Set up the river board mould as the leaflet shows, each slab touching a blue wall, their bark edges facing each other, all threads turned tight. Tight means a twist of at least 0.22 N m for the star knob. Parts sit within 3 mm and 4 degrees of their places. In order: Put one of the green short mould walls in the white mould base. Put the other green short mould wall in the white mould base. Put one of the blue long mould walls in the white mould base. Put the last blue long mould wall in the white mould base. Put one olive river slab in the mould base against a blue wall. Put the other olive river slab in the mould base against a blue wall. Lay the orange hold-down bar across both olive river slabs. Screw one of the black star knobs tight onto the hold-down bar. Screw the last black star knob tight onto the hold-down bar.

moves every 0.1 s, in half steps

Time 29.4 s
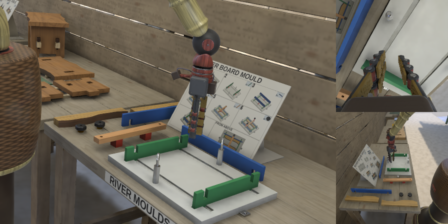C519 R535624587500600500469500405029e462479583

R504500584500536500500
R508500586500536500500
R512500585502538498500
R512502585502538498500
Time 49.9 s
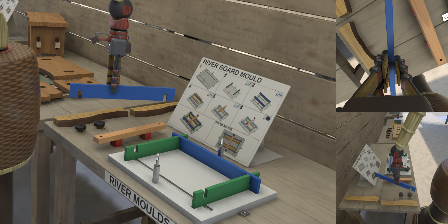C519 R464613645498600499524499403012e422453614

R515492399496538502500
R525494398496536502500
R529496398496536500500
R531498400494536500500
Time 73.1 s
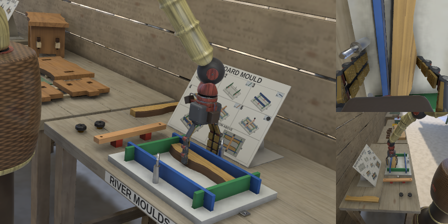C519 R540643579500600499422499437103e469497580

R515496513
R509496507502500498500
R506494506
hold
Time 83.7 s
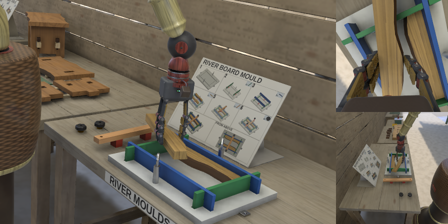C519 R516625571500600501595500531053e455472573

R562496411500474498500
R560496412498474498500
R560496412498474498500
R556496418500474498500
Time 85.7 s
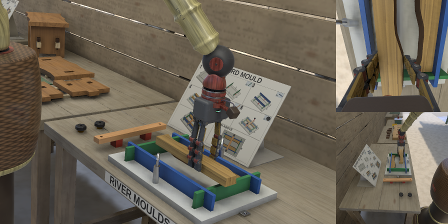C519 R538627538500600500578500562053e464486556

R470498534500498500500
R467500538
R468504534
R476510528500500502500
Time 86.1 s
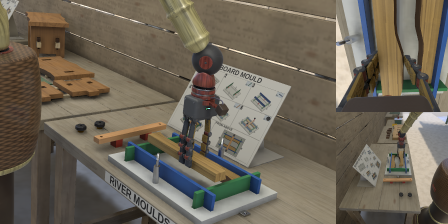C519 R533628546501600500578500563053e462482560

R487514515
R492518505
R496518500
R498516500
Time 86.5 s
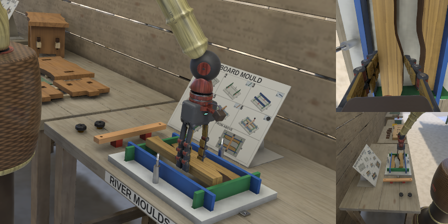C519 R532633547500600500578500563053e463485561

R496522500
R496528500500500498500
R496528500
R496522500
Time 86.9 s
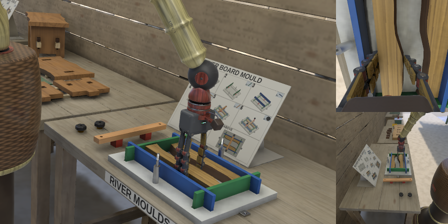C519 R532639547500600500578500563053e465490560

R498516500
R498508500
hold
R496496500
hold
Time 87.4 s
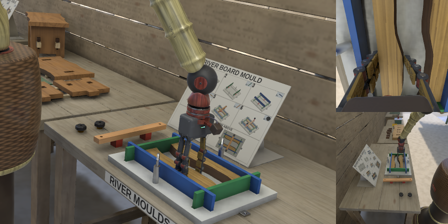C519 R532642547501600500578500563053e465492560

hold
R498496500500500500510
R498496500500500500508
hold
hold
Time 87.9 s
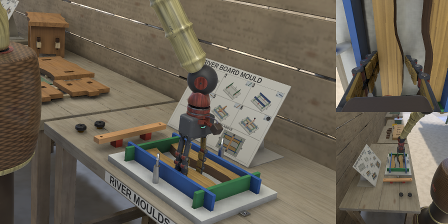C519 R532642547501600500578500563061e466492560

R496498500
hold
hold
hold
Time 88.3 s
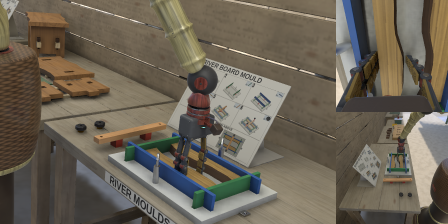C519 R532642547500600500578500563061e466492560

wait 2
R496484500
R496470500
R498456500
R498452498
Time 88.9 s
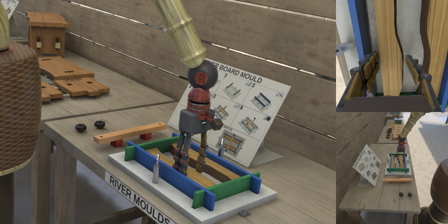C519 R532638547501600500578500563061e464489561

R493454492
R489462485500500500538
R486476479
R484488479500500500540
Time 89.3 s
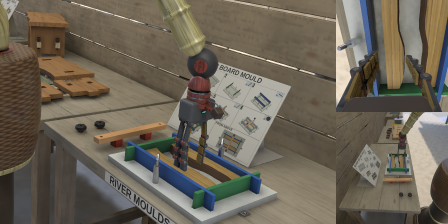C519 R530630544501600500578499563061e461483559

R487496487500500502540
R494496494500500500540
R498496500
hold
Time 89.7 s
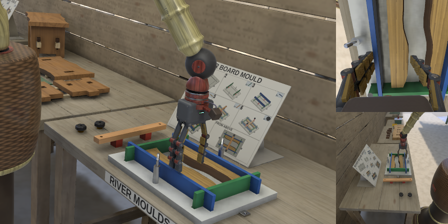C519 R529630543501600500578500563086e461482558

hold
hold
hold
hold
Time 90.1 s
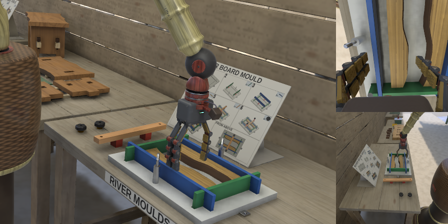C519 R529630543501600500578500563103e461482558

R498510500
R498524500
R496540500
R496544498
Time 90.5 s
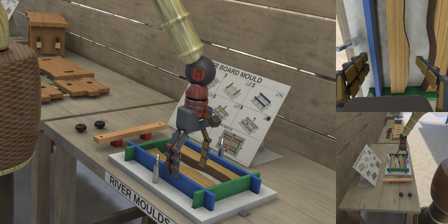C519 R529637543500600500578500563103e463486558

R490542495
R485530489
R475514484
R471500480
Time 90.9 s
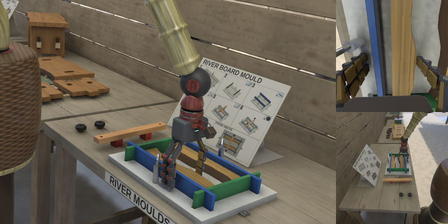C519 R526643540501600500578499563103e463491556

R469498480
R475498484
R481498487
R487496491
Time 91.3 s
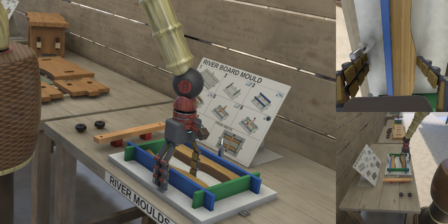C519 R522643537502600500578499563105e462489554

hold
hold
R494494498
R498488500
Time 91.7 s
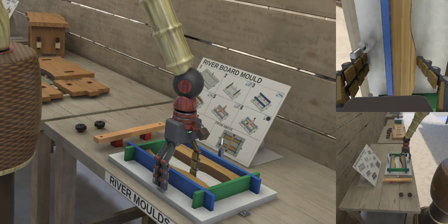C519 R522643537501600500578499563104e461489553

R500470504
R504448506
R505426508
R502414506
